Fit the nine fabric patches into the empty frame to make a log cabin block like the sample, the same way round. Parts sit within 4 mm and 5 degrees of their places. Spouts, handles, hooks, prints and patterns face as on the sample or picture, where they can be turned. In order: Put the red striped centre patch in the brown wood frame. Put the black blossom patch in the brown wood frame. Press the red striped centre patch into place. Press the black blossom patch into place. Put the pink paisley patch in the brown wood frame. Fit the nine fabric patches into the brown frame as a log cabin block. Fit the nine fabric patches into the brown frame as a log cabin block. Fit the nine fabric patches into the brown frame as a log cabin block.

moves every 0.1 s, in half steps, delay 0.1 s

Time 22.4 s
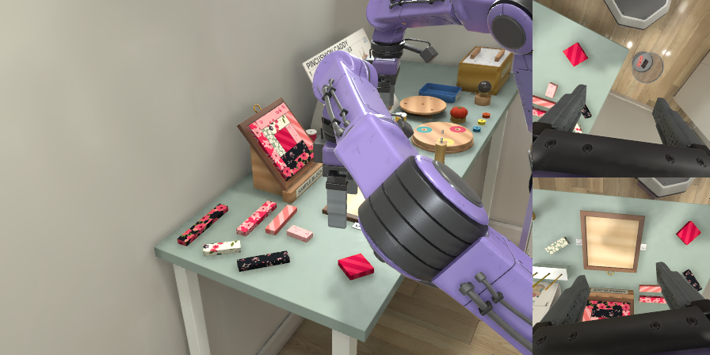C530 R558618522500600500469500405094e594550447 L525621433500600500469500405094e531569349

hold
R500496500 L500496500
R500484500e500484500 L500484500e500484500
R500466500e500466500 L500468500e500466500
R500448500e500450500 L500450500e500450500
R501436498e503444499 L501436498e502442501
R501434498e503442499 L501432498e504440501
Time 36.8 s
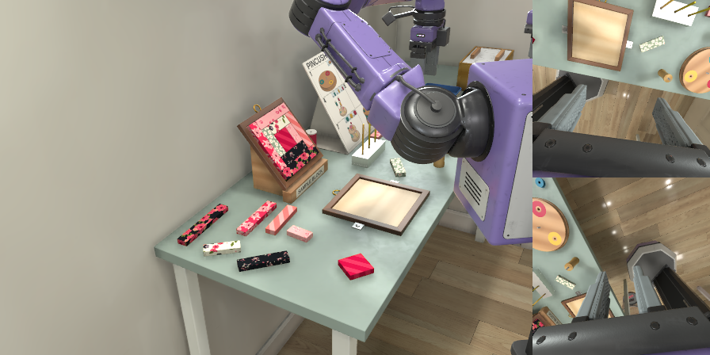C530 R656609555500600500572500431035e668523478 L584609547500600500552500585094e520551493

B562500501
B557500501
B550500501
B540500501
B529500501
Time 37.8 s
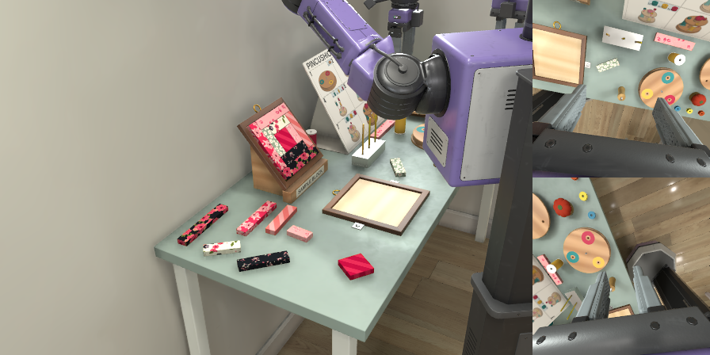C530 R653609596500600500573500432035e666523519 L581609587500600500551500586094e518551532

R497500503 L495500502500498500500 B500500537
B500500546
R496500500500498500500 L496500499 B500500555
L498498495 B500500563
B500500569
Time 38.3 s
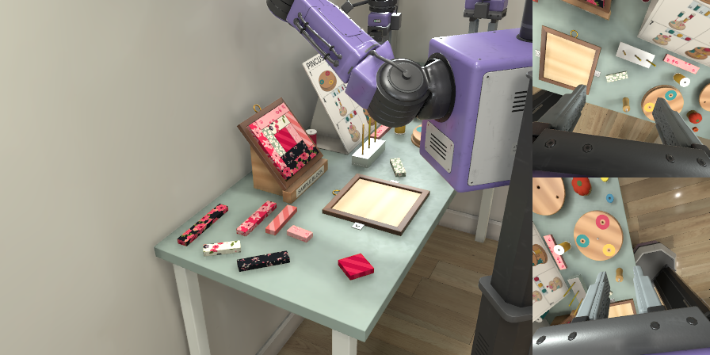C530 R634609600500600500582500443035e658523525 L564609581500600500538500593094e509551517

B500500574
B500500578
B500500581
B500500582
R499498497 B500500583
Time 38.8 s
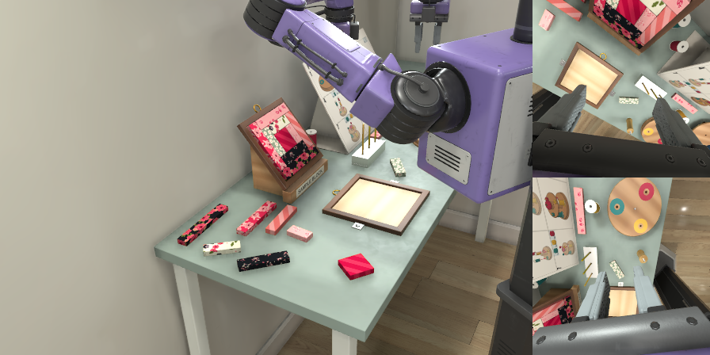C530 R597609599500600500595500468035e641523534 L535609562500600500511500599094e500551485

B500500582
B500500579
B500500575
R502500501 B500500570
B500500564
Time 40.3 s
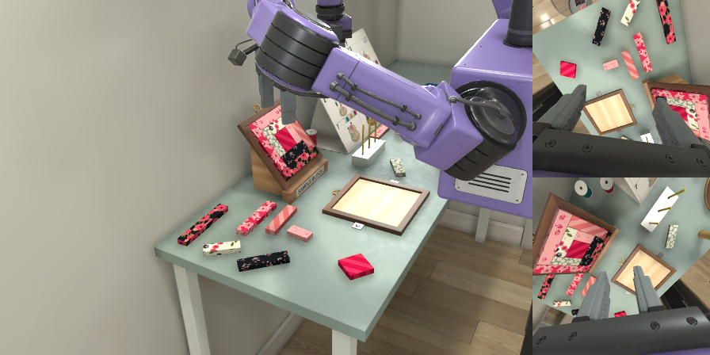C530 R534609571500600500598500521035e604523537 L499609507500600500459500591094e507551424

R501500498500502500500
hold
R500500500
hold
hold
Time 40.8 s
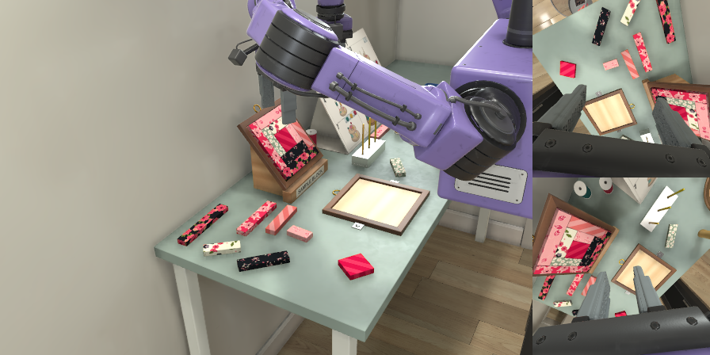C530 R534609571500600500598500520035e604523537 L500609507500600500459500591094e507551424

R515500506500508500500 L491512501500496500500
R534500513500518500500 L481526503500494500500
R558500523500532500500 L461552506500486500500
R571500528500538500500 L449568510500482500500
R558500523500532500500e548484521 L457560507500484500500
R534500513e552492559
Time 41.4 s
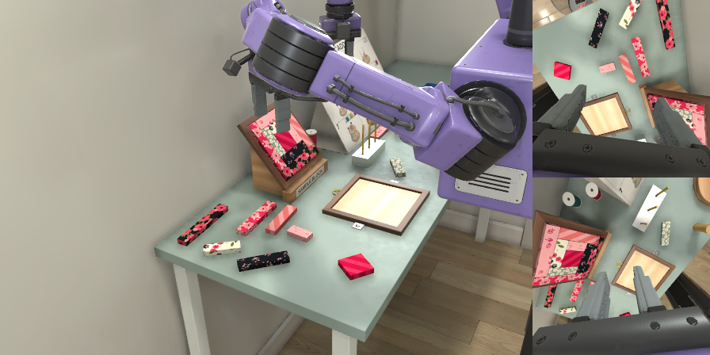C530 R541609574500600500600500506035e608521536 L495615508500600500454500589094e506553426

Re552500591
Re550512603
Re548522609
Re545532610
Re540540610
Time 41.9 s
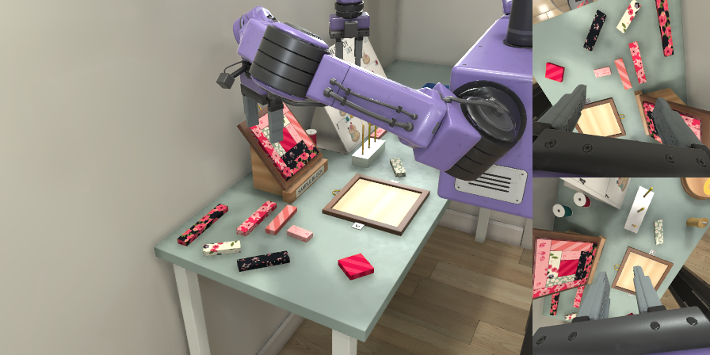C530 R546609576500600500600500498035e619521552 L491620509500600500450500587094e505555426

Re535550608
Re530560604
Re525568600
Re519576593
R500500500500500500500e514580585
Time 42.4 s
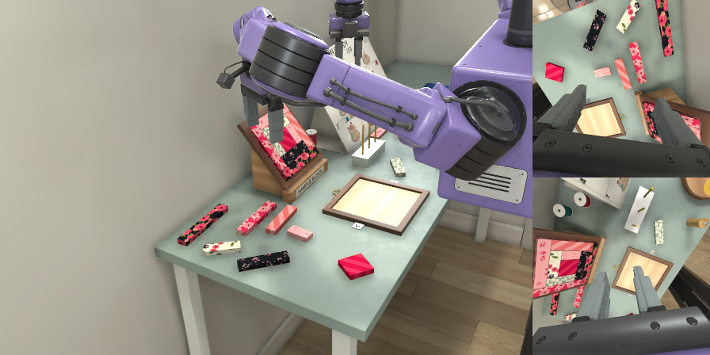C530 R545609576500600500600500498035e626531574 L491620509500600500450500587094e505555426

Re508584578
Re503586570
Re499586562 L500500500
Re497586552
Re493584545
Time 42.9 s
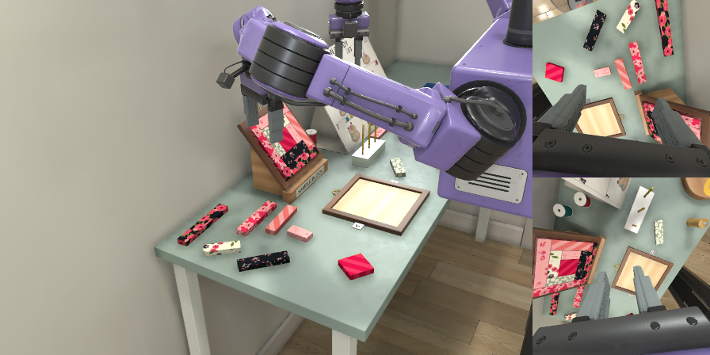C530 R545609576500600500600500498035e628548589 L491620509500600500450500587094e505555426

R499500502e489584539
Re487582534
Re485582528
R511500504500506500500e496570522 L491512501500496500460
R539500515500520500500e529550518 L467544507500488500460
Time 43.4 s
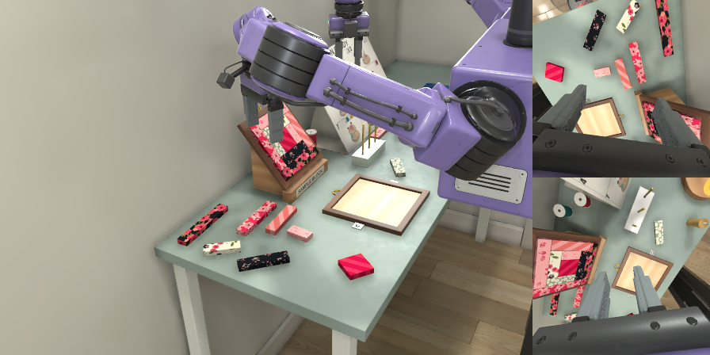C530 R545609576500600500600500498035e626565597 L491620509500600500450500587094e505555426

R565498526500536500500 L442576510500480500460
R583498535500546500500 L428598513500476500478e479554531
R589500537500550500500 L422606512502472501500e478562534
R591500536500550500500 L419610514501472503500e481566538
R592500534500550500500 L419610514501472503500
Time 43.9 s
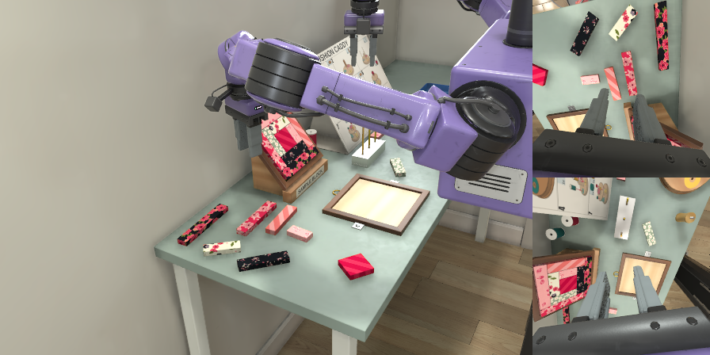C530 R557609581500600500597500475035e637572600 L481634511501600500440501580036e502563431

R594500535498550499500 L419608514499472502500
R593500537498550499500 L419608514502472501500
R593500537498550499500 L419608514502472501500
R591502536499550497500 L419608514501472503500
R592500534499550497500 L419604514501472503500
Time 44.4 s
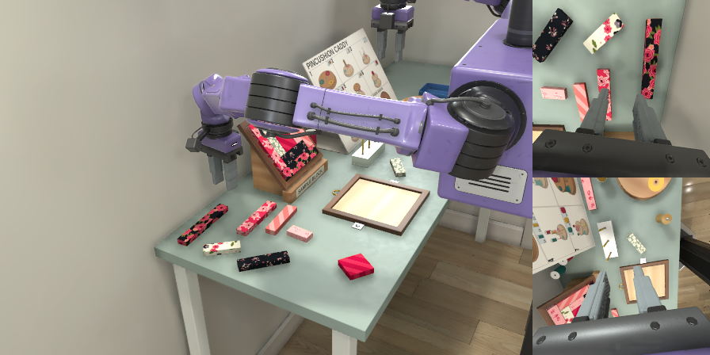C530 R576609589499600500582501443035e656578598 L465656514501600500425501566036e500577442

R591500536499550497500 L428594513501474503500
R591500536500550500500 L442574510501480503500
R588502534500548500500 L463550507501486503500
R575500527500542500500 L480526503
R557500520501532498500
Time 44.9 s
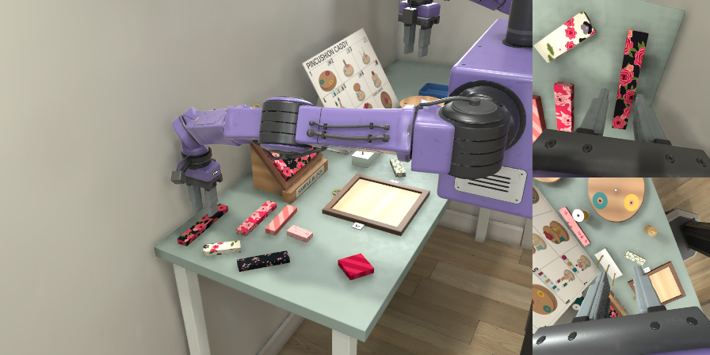C530 R595609596499600500557501418035e672588592 L452674516501600500415501553036e504593456

R532500511 L496504500
hold
hold
hold
hold
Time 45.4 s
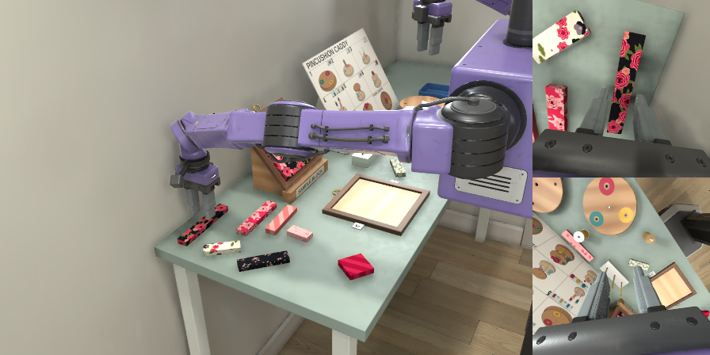C530 R602609599500600501545501411035e676592589 L450675516500600500415500552036e505595457

L500498500500500500464
hold
hold
R500500500
hold
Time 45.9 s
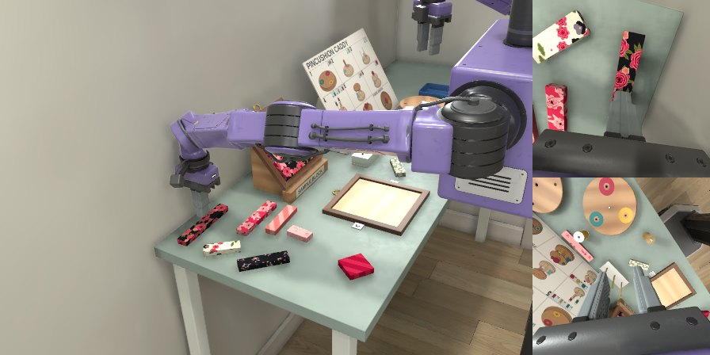C530 R602609599500600500545500411035e676592589 L450675516500600500415500552000e505595457

hold
L500500500500500500540
L500500500500500500540
L500500500500500500540
L500500500500500500512
hold
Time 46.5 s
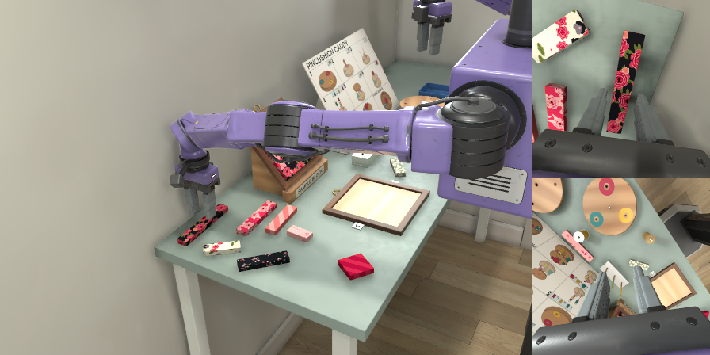C530 R602609599500600500545500411035e676592589 L450675516500600500415500552043e505595458

hold
L501500498500500500504
hold
L501502498500500500494
L500510500
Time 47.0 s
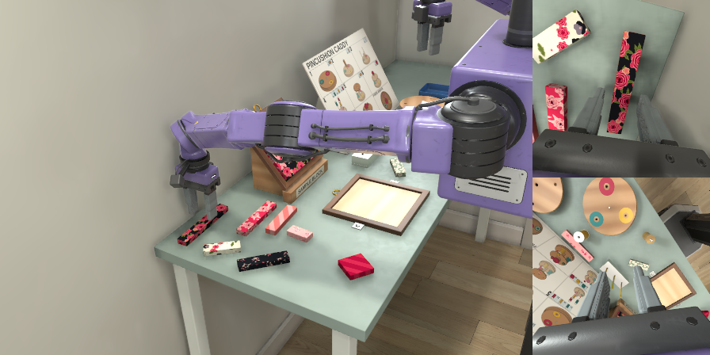C530 R602609599500600500545500411035e676592589 L450675516500600500415500552047e505595457

L500522500
L500536500
L501542498
L501540498
L501532498
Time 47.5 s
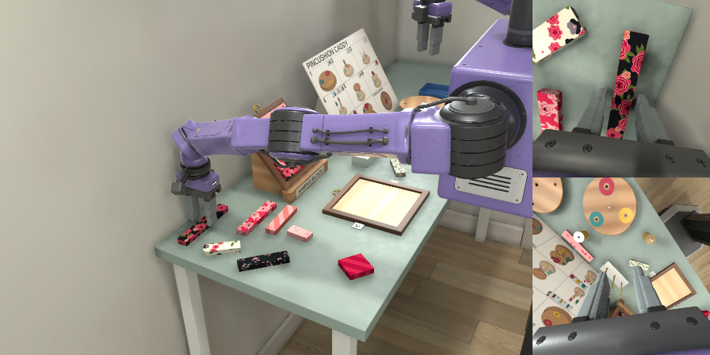C530 R602609599500600500545500411035e676592589 L450681516500600500415500552041e506599459

hold
hold
L500502500500500500500
L500500500
hold
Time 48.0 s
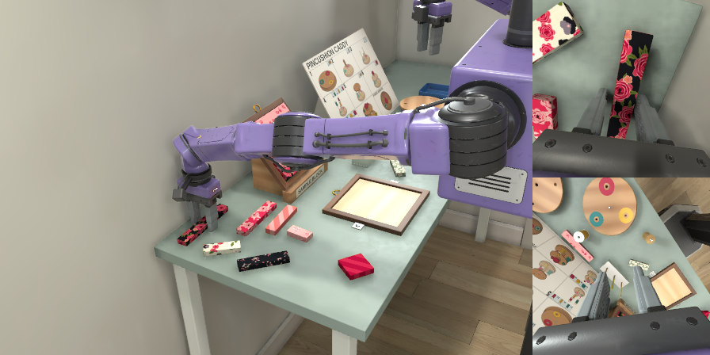C530 R602609599500600500545500411035e676592589 L450684516500600500415500552041e508602461

hold
L500500500500500500487
hold
hold
L500496500
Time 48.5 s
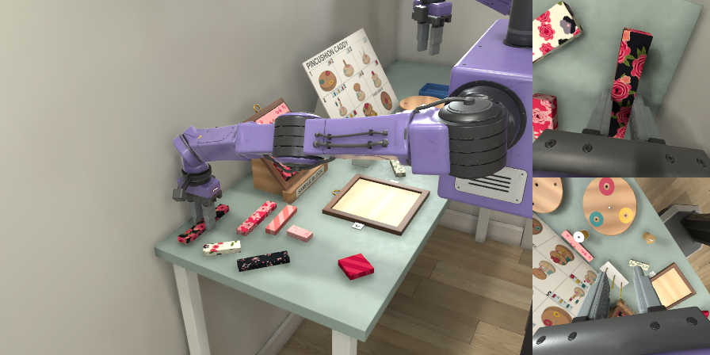C530 R602609599500600500545500411035e676592589 L451684516500600500415500552028e508602461

L498492499
L498486499
L500480500
L500476500
L500472500
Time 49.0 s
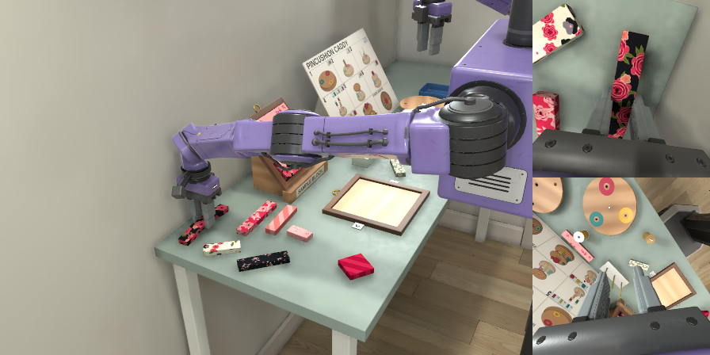C530 R602609599500600500545500411035e676592589 L450682516500600500415500552028e507601461

L500470500
L500468500
L501470498
L500474500e492488488
L501482498
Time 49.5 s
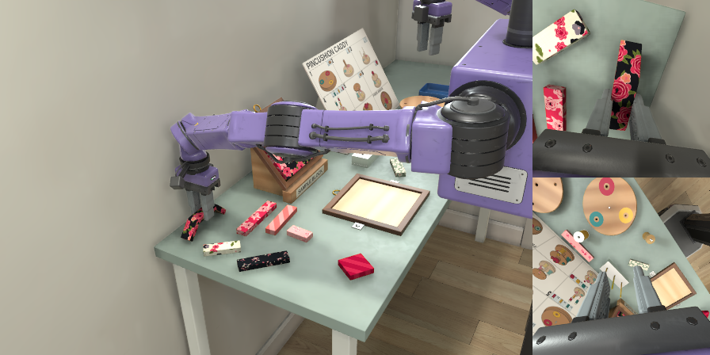C530 R602609599500600500545500411035e676592589 L450676516500600500415500552028e505596458

hold
L500496500
hold
hold
hold
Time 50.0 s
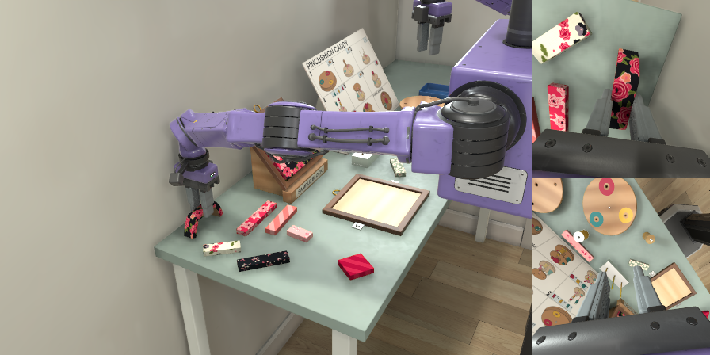C530 R602609599500600500545500411035e676592589 L450674516500600500415500552028e504595457

L502500501
L504498501500502500500
L506496500500504500500
L509492499500506500500
L513490499500510500500
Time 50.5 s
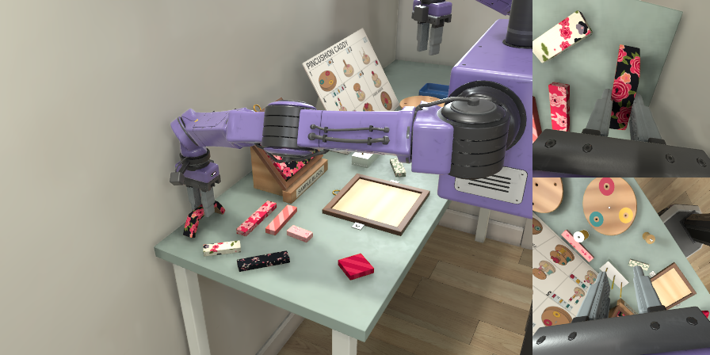C530 R602609599500600500545500411035e676592589 L451674516500600500415500553028e504594456

L515486500501512498500
L522484500501516498500
L523480501500518500500
L528478500500522500500
L532476500500526500500
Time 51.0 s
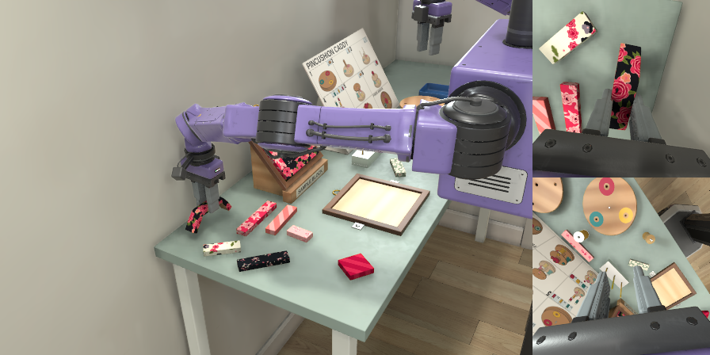C530 R602609599500600500545500411035e676592589 L455671516500600500421500562028e502590452

L537474499500528500500
L542472502500532500500
L547472501500534500500
L551472503500538500500
L558476501501542498500e493480469
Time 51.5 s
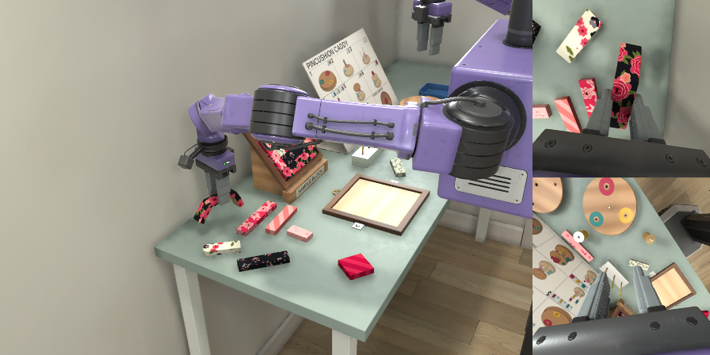C530 R602609599500600500545500411035e676592589 L463665517500600500436500577028e500584447

L561478503499544497500
L566482502499546497500
L568486503500550500500
L572492502500550500500
L574494503500552500500
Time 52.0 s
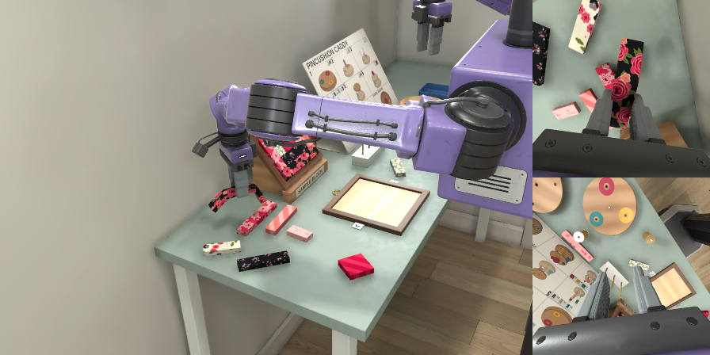C530 R602609599500600500545500411035e676592589 L476661517500600500464500593028e499579442

L575494501500552500500e497496486
L573496501500552500500
L570498502501550498500
L568498501501548498500
L564498501501546498500
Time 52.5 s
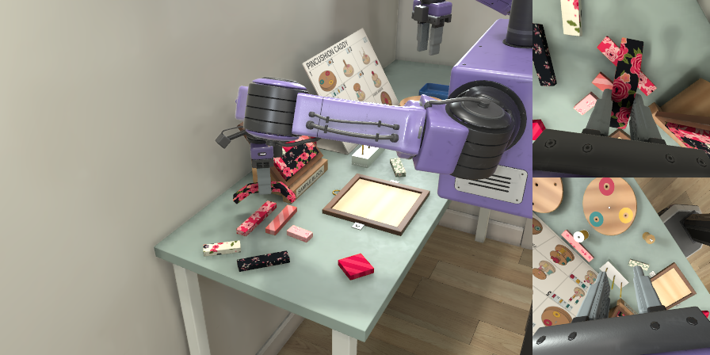C530 R602609599500600500545500411035e676591589 L490660517500600500500500600028e499578439

L561498503500542500500
L555500502500540500500
L552500503500536500500
L546500503500534500500e499506502
L542500502500530500500
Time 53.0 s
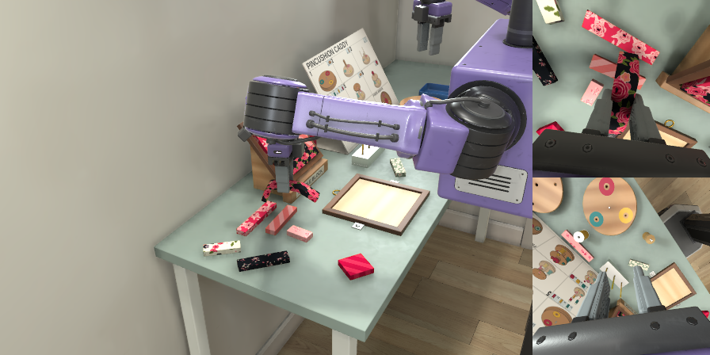C530 R602609599500600500545500411035e676592589 L502660518500600500529500596028e499577439

L539500500500526500500
L534500501500524500500
L530500501500520500500
L523500501500518500500
L519500501501514498500
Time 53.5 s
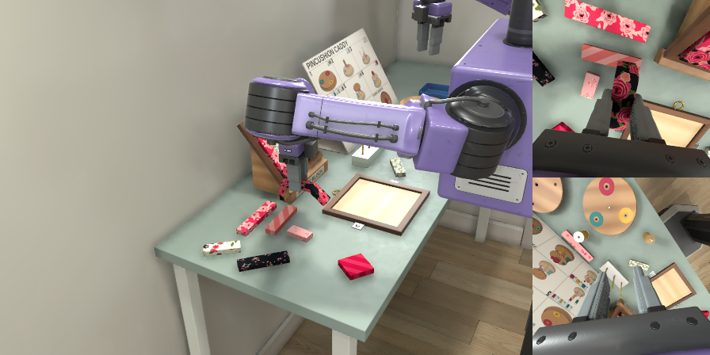C530 R602609599500600500545500411035e676591589 L510660518500600500545500589028e499577439

L514500501501510498500
L511500500500508500500
L508500501
hold
hold
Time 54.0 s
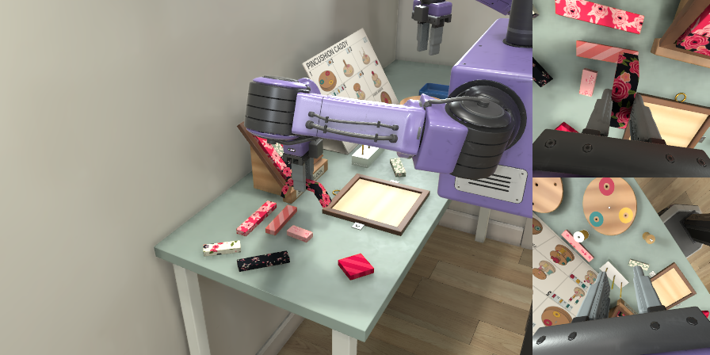C530 R602609599500600500545500411035e676591589 L512660518500600500551500586028e499578440

hold
hold
L501500498
L503500499500502500500
L507500498500504500500
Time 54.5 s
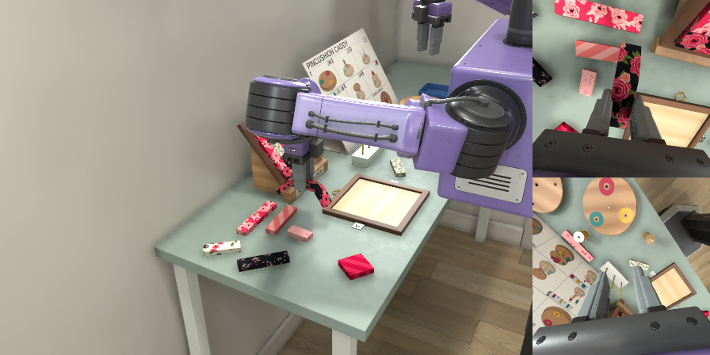C530 R602609599500600500545500411035e676591589 L512660518500600500551500586028e499577440

L511500500500508500500
L515498500500510500500
L519498501500514500500
L523500501500516500500
L527500502500520500500e500506504
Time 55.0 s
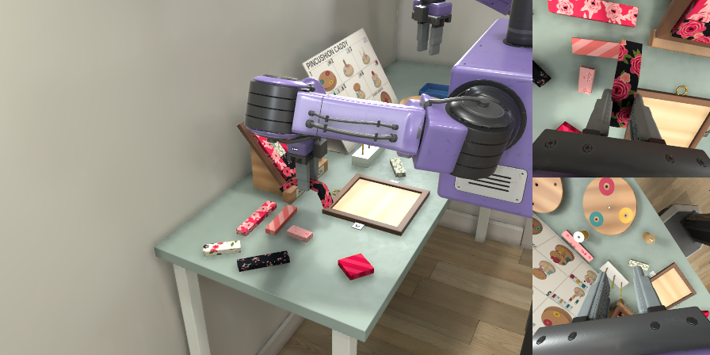C530 R602609599500600500545500411035e676591589 L515660518500600500557500582028e499577440

L532500502500524500500e501510509
L536500501500526500500
L540500501500530500500
L547500501500532500500
L551500503500536500500
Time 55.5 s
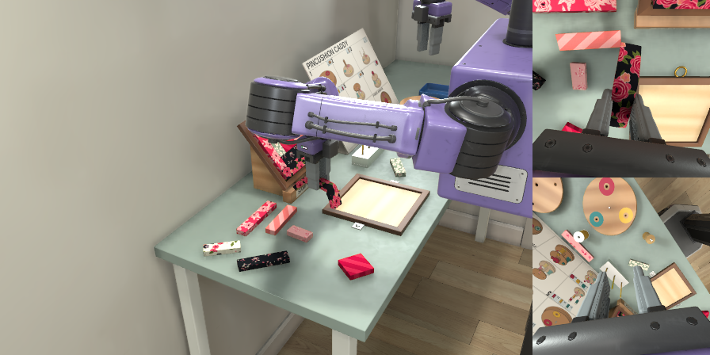C530 R602609599500600500545500411035e676591589 L522660519500600500571500571028e499578442

L554500504500540500500
L559500504501544498500
L563500503501546498500e506514524
L568500503500548500500e507514526
L569500504500550500500
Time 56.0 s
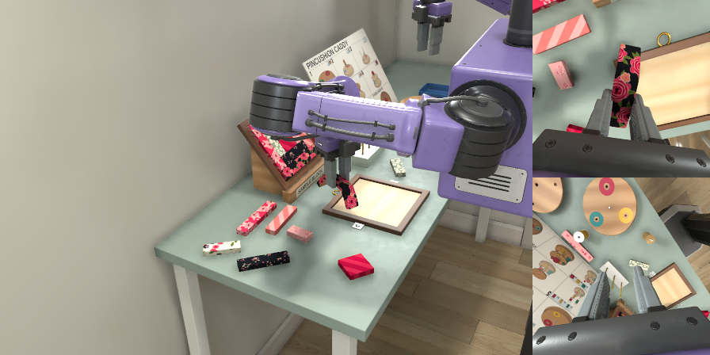C530 R602609599500600500545500411035e676591589 L534660519500600500588500547028e500579446

L571500504500552500500
L571500504500552500500
L571502504500552500500
L569504504500552500500e515516538
L568504503501550498500e513520533
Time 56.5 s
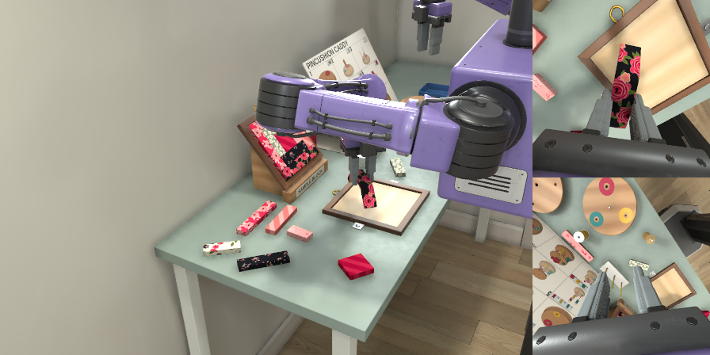C530 R602609599500600500545500411035e676592589 L548660520500600500599500512028e503581453

L566504502501550498500e515520534
L561504503500546500500e518516537
L559506504500544500500
L554508504500540500500
L548510504501538498500
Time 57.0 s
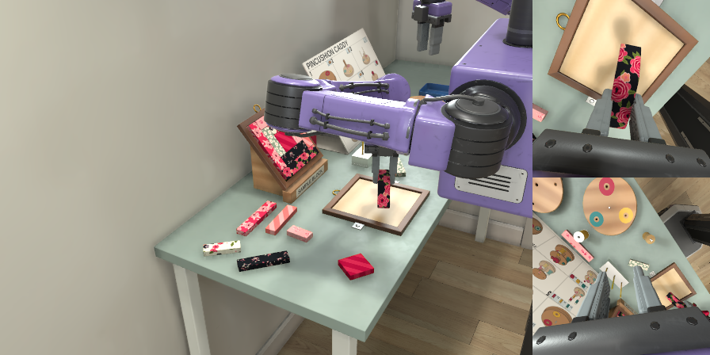C530 R602609599500600500545500411035e676591589 L561661521500600500598500479028e506584460

L542510502501534498500
L538512502500530500500
L534512501500526500500
L530512501500524500500
L525512501500520500500e509518514
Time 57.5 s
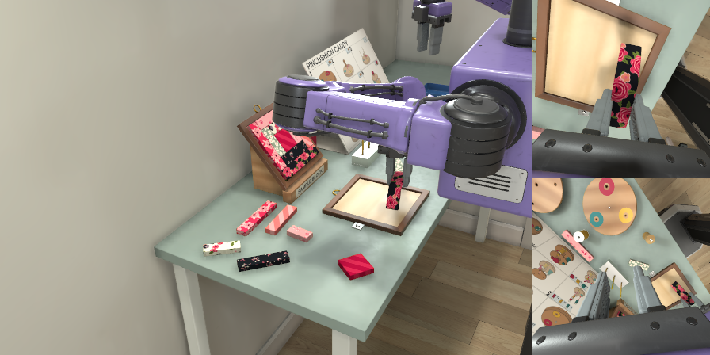C530 R602609599500600500545500411035e677591589 L569664521500600500590500457028e510587466

L519512501500518500500e505518509
L514510501500514500500
L513508501500512500500
L509506499500508500500
L506504500
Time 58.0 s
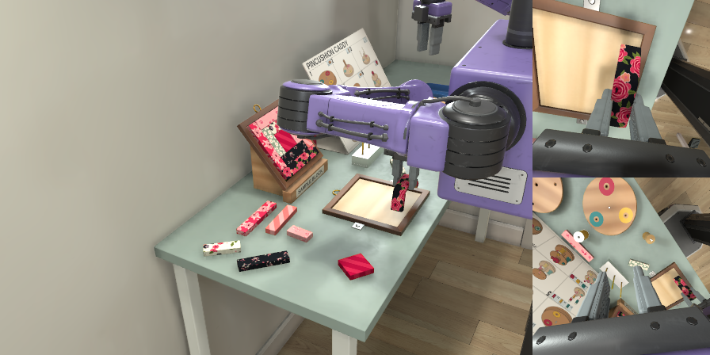C530 R602609599500600500545500411035e676592589 L573666522500600500585500447028e511590468

hold
hold
hold
L501508498
L501518498
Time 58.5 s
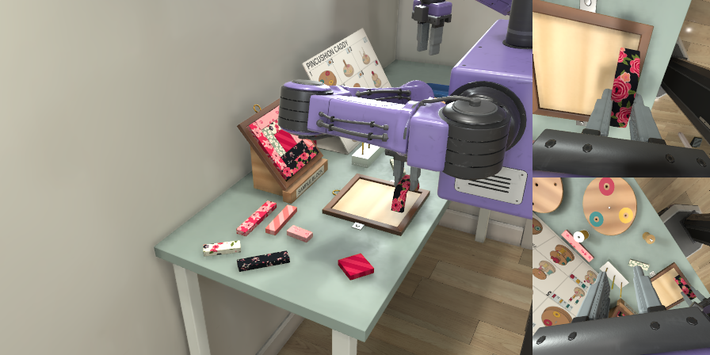C530 R602609599500600500545500411035e676592589 L574666522500600500584500446028e512590469

L501536498500502500500
L501548498
L501558498e504544500
L501560498503500499500e503542497
L501552498e505540498
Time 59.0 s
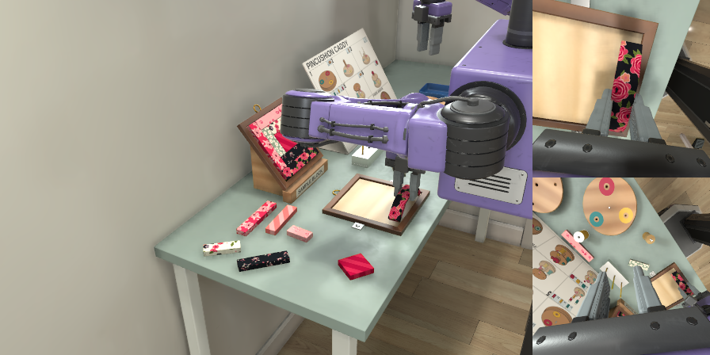C530 R602609599500600500545500411035e676592589 L574675522500600500584500445028e512594470

L500538500
L500522500
L500510500
hold
hold
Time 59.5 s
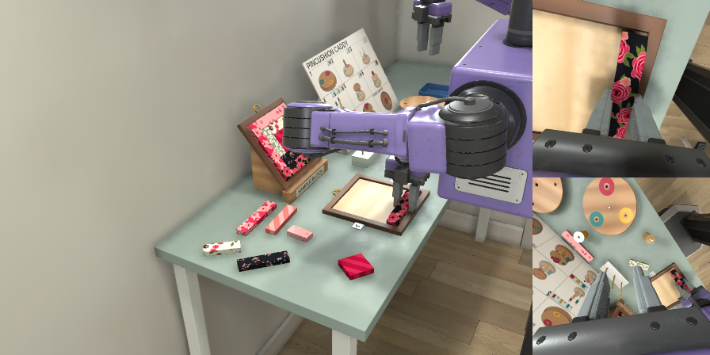C530 R602609599500600500545500411035e676592589 L574681522501600501584500445028e513600469

L500500500500500500506
hold
hold
hold
hold
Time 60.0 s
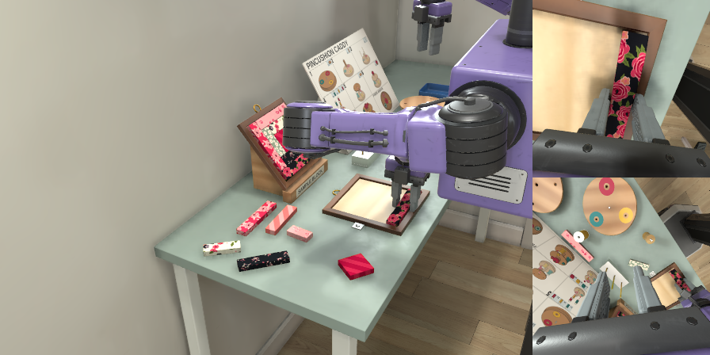C530 R602609599500600500545500411035e676592589 L574681522501600501584500445034e513600469

hold
hold
L498496499
L498492499499500502500
L498486499
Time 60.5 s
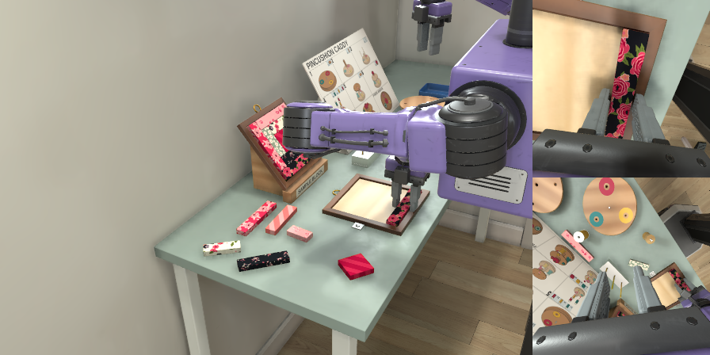C530 R602609599500600500545500411035e676592589 L574681522501600501584500445034e513600469

L500482500
L500484500
hold
hold
hold
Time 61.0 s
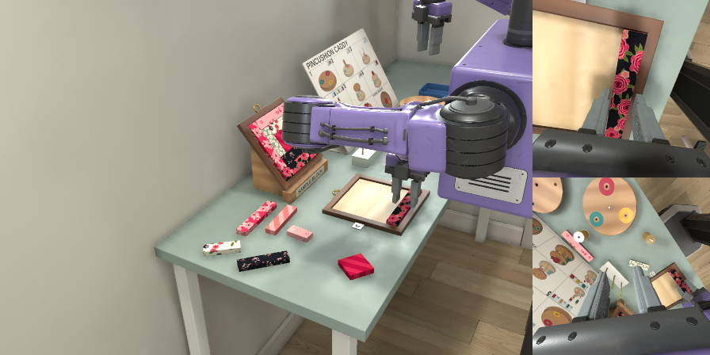C530 R602609599500600500545500411035e676592589 L574678522500600500584500445034e513597469

hold
L500496500
L500492500
L500484500
L499480497500498500500
L495478491500486500500
L488480482500472500500e485480483
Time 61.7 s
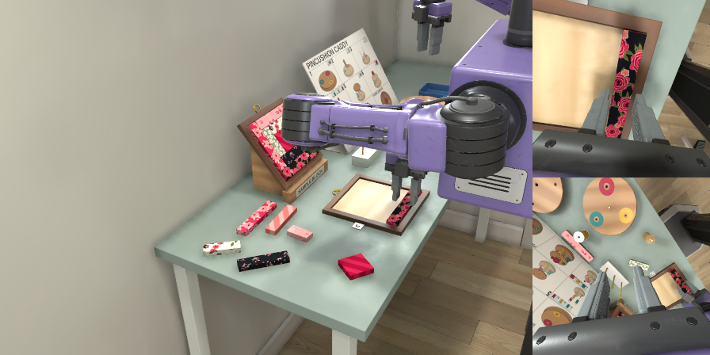C530 R602609599500600500545500411035e676592589 L574676522500600500584500446034e513596469

L482482476499460502500e484480481
L479486470501454503500
L476490469500452504500
L475494466500450504510
L475496465500450504500e485474479
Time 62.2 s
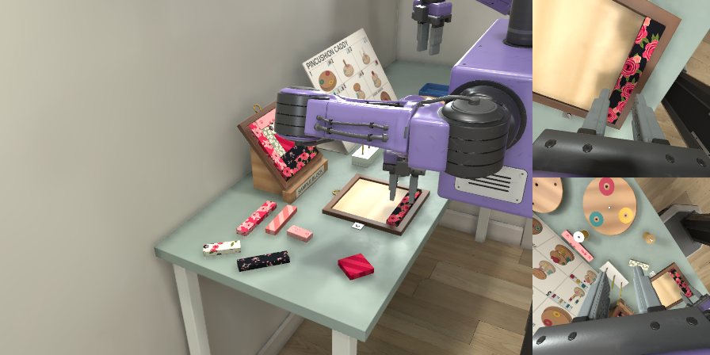C530 R602609599500600500545500411035e676591589 L570672517499600501595502468034e510591466

L475496465500450506500e485478477
L473498464500450506500
L473498464500450506500
L473500464500450506500
L473498464498452506500
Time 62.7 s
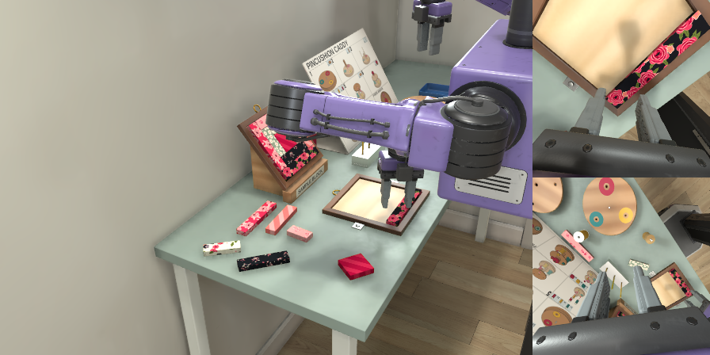C530 R602609599500600500545500411035e676592589 L565672510495600500600505504044e507586461

L473500464498450506500e489480479
L473500464498450506500e488484476
L473500464498450506500
L472500461496452505500
L473500464496452505500
